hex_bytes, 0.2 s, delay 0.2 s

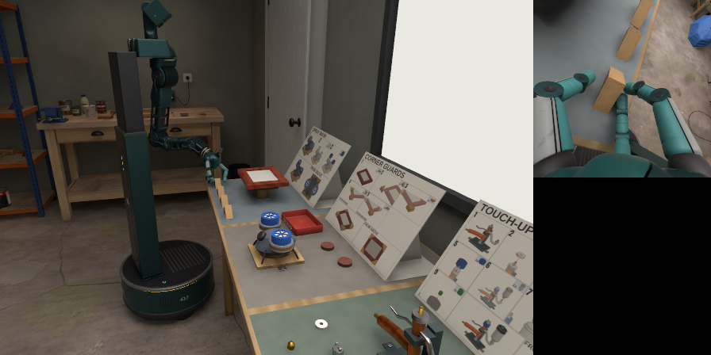R -254 580 1618, 20 62 -76, -97 0 -25, 34, tips 0 -52 152, 10 6 153, -10 6 153. Base. Camera 609, 0 33 94, 100 0 0

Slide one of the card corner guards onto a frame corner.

7FB7FD802800800800C78800837803800800800800800800800800800
